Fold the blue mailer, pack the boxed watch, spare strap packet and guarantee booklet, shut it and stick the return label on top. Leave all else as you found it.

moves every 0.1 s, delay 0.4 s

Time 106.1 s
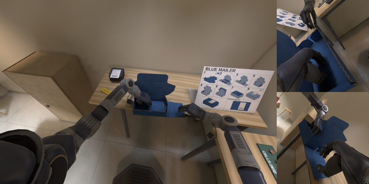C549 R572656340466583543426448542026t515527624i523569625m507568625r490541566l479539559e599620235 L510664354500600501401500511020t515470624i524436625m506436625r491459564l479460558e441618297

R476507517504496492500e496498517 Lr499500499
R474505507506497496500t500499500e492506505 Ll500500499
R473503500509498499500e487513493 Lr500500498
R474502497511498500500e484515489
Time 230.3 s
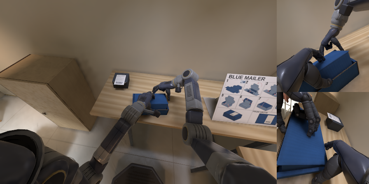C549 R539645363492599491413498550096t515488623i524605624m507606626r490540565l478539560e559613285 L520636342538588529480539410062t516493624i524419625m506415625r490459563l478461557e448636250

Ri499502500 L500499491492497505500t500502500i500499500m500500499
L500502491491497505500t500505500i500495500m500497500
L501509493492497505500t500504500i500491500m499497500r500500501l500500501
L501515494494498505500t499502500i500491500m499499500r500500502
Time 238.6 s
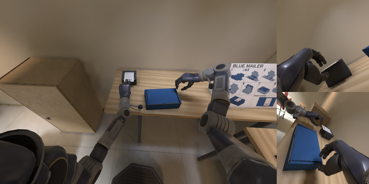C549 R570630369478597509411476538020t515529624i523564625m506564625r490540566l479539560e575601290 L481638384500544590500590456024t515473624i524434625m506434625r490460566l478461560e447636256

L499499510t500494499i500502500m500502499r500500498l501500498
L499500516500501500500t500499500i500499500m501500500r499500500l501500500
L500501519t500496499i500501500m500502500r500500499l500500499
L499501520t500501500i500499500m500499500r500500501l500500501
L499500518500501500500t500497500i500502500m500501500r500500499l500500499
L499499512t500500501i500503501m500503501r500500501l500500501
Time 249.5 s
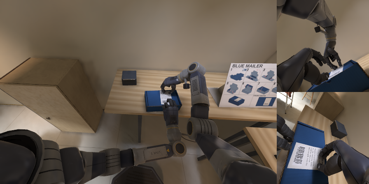C549 R549638367502600500408502539020t516530624i524565626m506565625r490540566l479539560e563608289 L545632336498544590501590456028t515475624i524432625m507432625r490459566l479461560e469632265

Ri500503502 L474500504486501500500t500502500m500498500
L469500505483502500500t500503500i500496500m500497500
Rm501503502 L468500505482502500500
Ri500503501m501503502 L468500505482502501500t500504500i500497500m500496500
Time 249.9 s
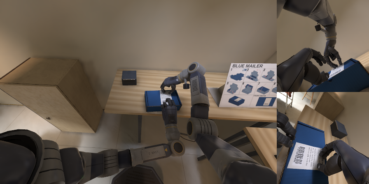C549 R549638367502600500408502539020t516530624i524566625m506565625r490540566l479539560e563608289 L542632336499551586500586449030t515476624i524431625m507431625r490459566l479461560e465634263

L468500506482502501500
L472505505483503500500t500503500i500498500
L481512503486503500500
Rm500503502 L489517502490503501500
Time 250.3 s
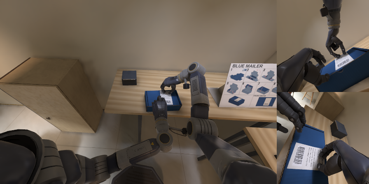C549 R549638367502600500408502539020t516530624i524565626m506565625r490540566l479539560e564608289 L528633338501572569498569428037t515479624i524427625m507427625r490459566l479461560e455636257

L495519501494502500500
Rm500503502 L499518500498501500500
L500514500
R505508499 L500509500500500500500
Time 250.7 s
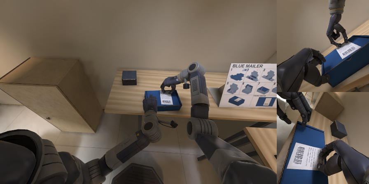C549 R549638367502600500408502539020t516530624i524564626m507565625r490540566l479539560e564608289 L519638339503585552494552415041t515481624i524425625m507425625r490459566l479461560e452636253

R510507499
R516506500i500502500
R522505500i499499500m500499501 Lm499501501
R516505500i499498499 Lm499501502
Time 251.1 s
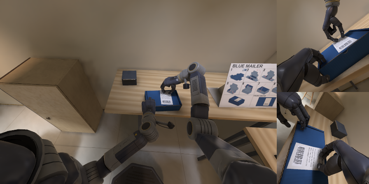C549 R549638367502600500408502539020t516530624i524565626m506565625r490540566l479539560e564608289 L519643339504586551493551414042t515482624i524425625m507425624r490459566l479461560e450637252

R502504500499500499500i500497499m500498500
R489504500
R480504500m500499500
R476503499m500502501
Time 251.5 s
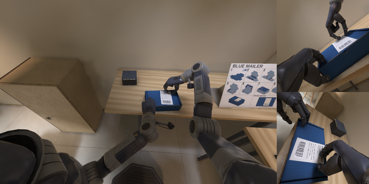C549 R555638367502600500408502539022t516530624i524567626m507567626r490540566l479539560e566607290 L519643339504586551493551414042t515482624i524425625m506424624r490459566l479461560e450637251

R476503498
R481503493m500504502 Lm501500502
R488503485i501503501
R495503480m500505502
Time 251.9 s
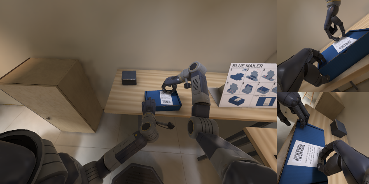C549 R548638368503600499408503539017t516530624i523563625m506562625r490540566l479539560e563608289 L519643339504586551493552415042t515482624i524425625m506425625r490459566l479461560e450636251

R501503478
R508503482
R516503490i500501501m500503501
R522503496i499500500
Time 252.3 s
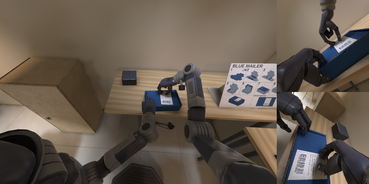C549 R543638363503600500408503539019t516530624i524564625m506563625r490540566l479539560e561613285 L519643339504586551493552415042t515482624i524425625m506425625r490459566l479461560e450637251

R525504498i499499500
R525504497m500499500
R523503495
R517503490m501498501
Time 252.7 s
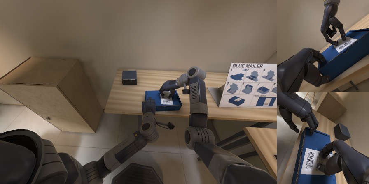C549 R549638358503600500408503539022t516530624i524566626m506567626r490540566l479539560e563616283 L519643339504586551493552415042t515482624i524425625m506424625r490459566l479461560e450637251

R508503482m501498501
R501503478m500498501
R495503480
R489503486
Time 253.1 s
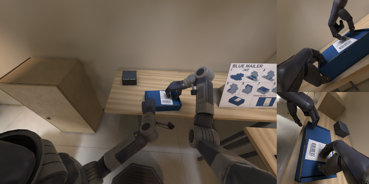C549 R557638356503600500408503539020t516530624i523565626m506566625r490540566l479539560e566616281 L519643339504586552493552415042t515482624i524425625m506425625r490459566l479461560e450637251

R481503493
R476502498i501501500
R475502500m501504501
R477502500
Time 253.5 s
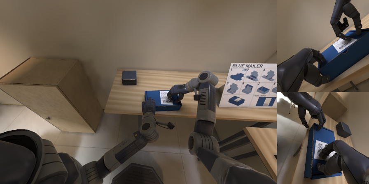C549 R556639348503600500408503539018t516530624i523564625m506562625r490540566l479539560e565621276 L519643339504586552493552415042t515482624i524425625m506425625r490459566l479461560e450637251

R482502500m501505501
R489502500m500505501
Ri501503500m500505501
R498502499m500505501
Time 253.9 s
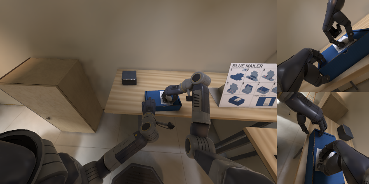C549 R546639348503600499408503539017t516530624i524563625m506562625r490540566l479539560e561622275 L519643339504586552493552415042t515482624i524425625m506425625r490459566l479461560e450637251

hold
Ri500503501
R500499500m500504502 Lm501499501
R501494500
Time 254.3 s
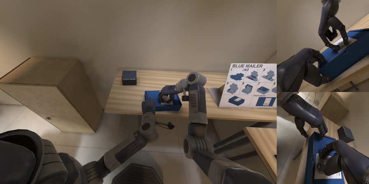C549 R543639348503600499408503539019t516530624i524564625m506564625r490540566l479539560e560622275 L519643339504586552493552415042t515482624i524425625m506425625r490459566l479461560e450637251

R506487500500500501500t499499500m500503502
R514482499501501503500i500499500m500499500
R526483497503504506500t500496500i500501500m500500499 L500504500
R539489495505506509500t500497500 L500499500
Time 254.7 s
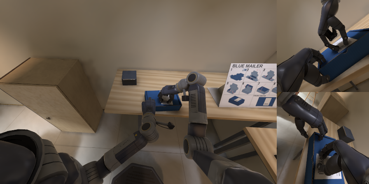C549 R543638348503600499408504539022t516530624i524566626m506568626r490540566l479539560e560622276 L519643339504586551493552415042t515482624i524425625m507425625r490459566l479461560e450637251

R547494494507507512500t500495500i500504500m500502499 L498490498498501500500
R549495494507507513500 L494480495499502500500m500500501
R549495493507507512500t500495500i499504500m500504500 L486476485500502500500t500501500i500499500m499500499
R548495492507508512500t500497500 L477479473500503500500
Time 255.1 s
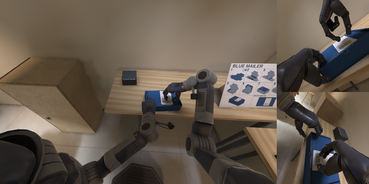C549 R554631347495600504410494544025t515527624i524567626m506568626r490540566l479539560e564621275 L519643339504586551493551414042t515482624i524425625m507424626r490459566l479461560e450636251

R544495493507507511500t500496500i500504500m500504500 L473482468500504500500
R537496495506506509500 L473486470500503500500m500499500
R528498496504505507500m500502500 L479490477500502500500
R518499497503503505500 L487494485500502500500
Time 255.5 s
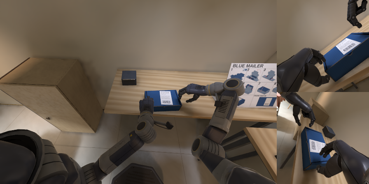C549 R572630345478597515418474550033t515523624i524571626m506571625r490540566l479539560e569622272 L514635334505587550491550414043t515482624i524424625m507424626r490459566l479461560e448636249

R509499498 L493497492
R502499499 L496499496
hold
hold
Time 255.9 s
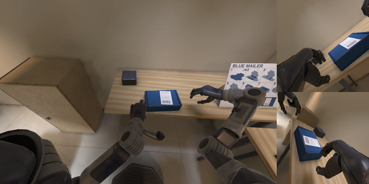C549 R588628343467591525427458555039t515520624i524574626m507574625r490540566l479539560e576621271 L504629322508587549486550415044t515482624i524424625m506423626r490459566l479461560e437635237

hold
hold
hold
hold
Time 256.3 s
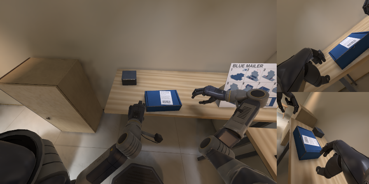C549 R589628343466591526428458555039t515520624i524574626m507574625r490540566l479539560e576620271 L503629321508587549486550415044t515482624i524424625m506423626r490459566l479461560e436634236

hold
hold
hold
hold
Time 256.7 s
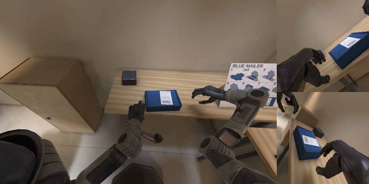C549 R589628343467591525428458555039t515520624i524574626m507574625r490540566l479539560e576620271 L503629321508587549486550415044t515482624i524424625m506423626r490459566l479461560e436634236

hold
hold
hold
hold
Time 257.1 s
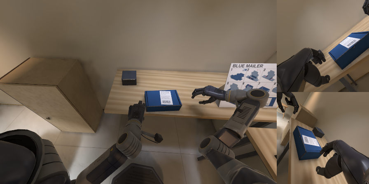C549 R589628343467591525428458555039t515520624i524574626m507574625r490540566l479539560e576620271 L503629321508587549486550415044t515482624i524424625m506423626r490459566l479461560e436634236

done
